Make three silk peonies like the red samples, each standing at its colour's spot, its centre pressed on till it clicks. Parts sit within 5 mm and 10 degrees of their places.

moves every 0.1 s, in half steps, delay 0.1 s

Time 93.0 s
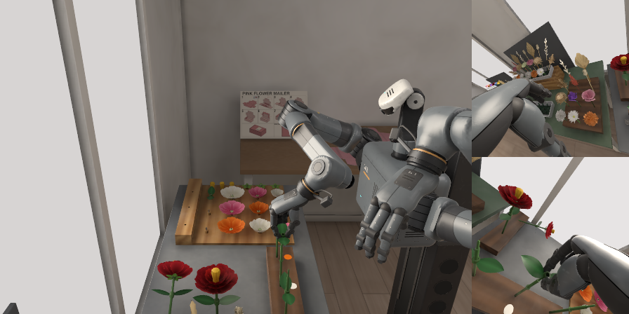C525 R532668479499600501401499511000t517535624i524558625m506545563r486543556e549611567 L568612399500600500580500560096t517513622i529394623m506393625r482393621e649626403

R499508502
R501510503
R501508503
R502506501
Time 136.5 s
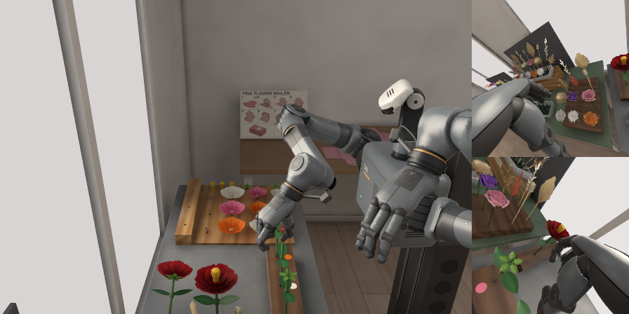C525 R521666468499600501415500447027t517516607i527576609m506544575r487540567e547615573 L568612399500600500580500560096t517513622i529394623m506393625r482393621e649626403

R452514599500480500500e503518606
R452518599500480500500e510522600
R453522597501480498500e514524591
R451526596501480498500e519524585
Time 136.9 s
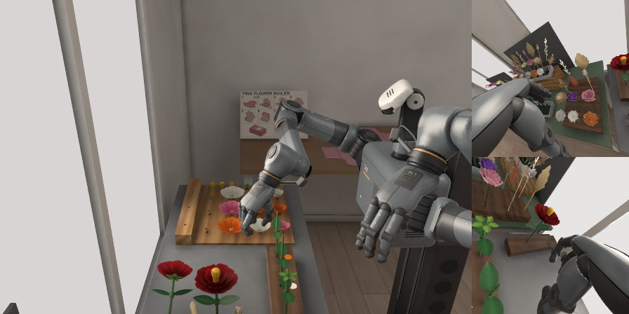C525 R512669487499600501423500436027t517516607i527576609m506544575r487540567e548618590 L568612399500600500580500560096t517513622i529394623m506393625r482393621e649626403

R453526597500480500500e525522581
R457528599502480501500
R468528602502478501500
R481528604500478500500
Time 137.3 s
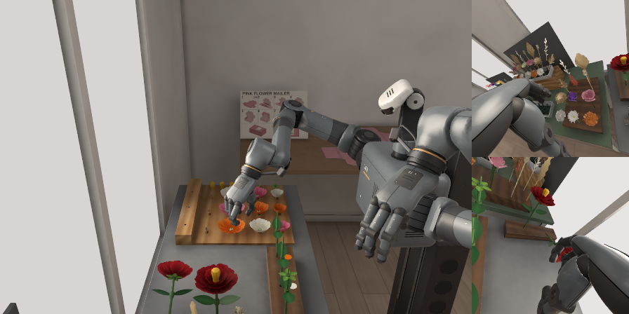C525 R502675508499600501434500425027t517516607i527576609m506544575r487540567e553623608 L568612399500600500580500560096t517513622i529394623m506393625r482393621e649626403

R495526607500478500500
R509528606501478498500e556506567
R523528604501478498500e563502563
R533528602502480501500e572502563
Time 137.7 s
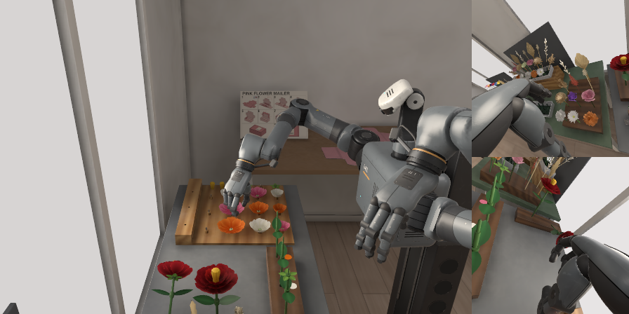C525 R502681531500600500447500415027t517516607i527576609m506544575r487540567e563626624 L568612399500600500580500560096t517513622i529394623m506393625r482393621e649626403

R536526601502480501500e572502554
R537528602501478498500e574500549
R537528602501478498500
R536528601501478498500
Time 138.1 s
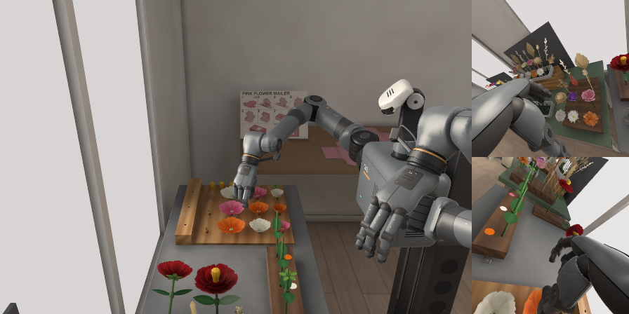C525 R511688556499600500462500407027t517516607i527576609m506544575r487540567e583627639 L568612399500600500580500560096t517513622i529394623m506393625r482393621e649626403

R534528601501478498500
R536526601501480498500
R536526601501480498500
R535528603503478499500
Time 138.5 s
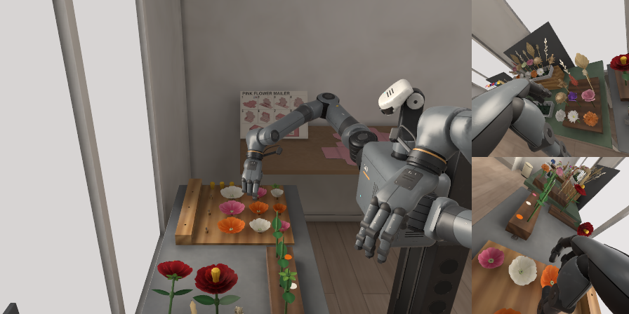C525 R518693574499600500475499403027t517516607i527576609m506544575r487540567e594626643 L568612399500600500580500560096t517513622i529394623m506393625r482393621e649626403

R535528603503478499500
R536528604501478498500
R536528604501478498500
R535528603501478498500
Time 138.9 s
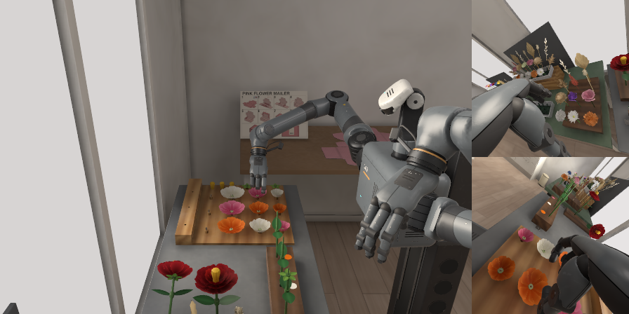C525 R525699597499600500491499400027t517516607i527576609m506544575r487540567e604624645 L568612399500600500580500560096t517513622i529394623m506393625r482393621e649626403

R535528603501480498500
R536528601501480498500
R537530602501482498500
R536528601503484499500
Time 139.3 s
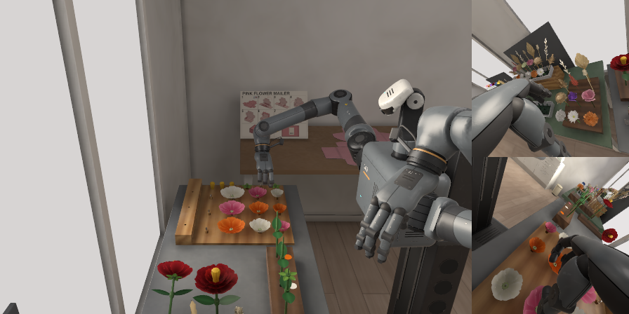C525 R533704618500600499505499400027t517516607i527576609m506544575r487540567e608624645 L568612399500600500580500560096t517513622i529394623m506393625r482393621e649626403

R533526593503488499500
R529522583
R524518569500496500500
R520514556
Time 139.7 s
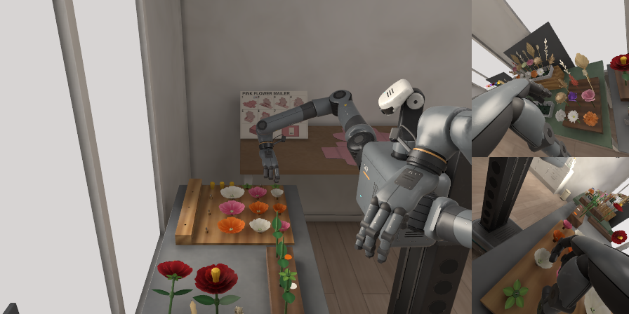C525 R540710638500600500512500401027t517516607i527576609m506544575r487540567e609624645 L568612399500600500580500560096t517513622i529394623m506393625r482393621e649626403

R513510537
R507506521
hold
hold
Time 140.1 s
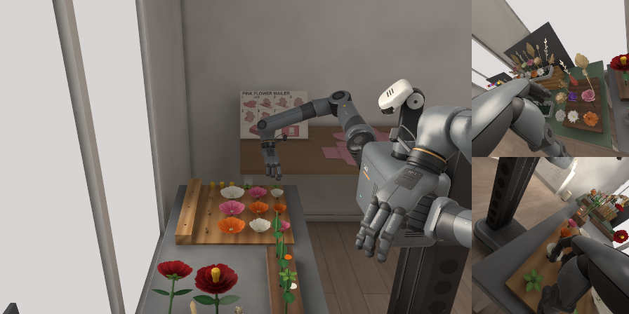C525 R542712645500600499513499401027t517516607i527576609m506544575r487540567e609625645 L568612399500600500580500560096t517513622i529394623m506393625r482393621e649626403

hold
R498510499
R497522501
R499532502
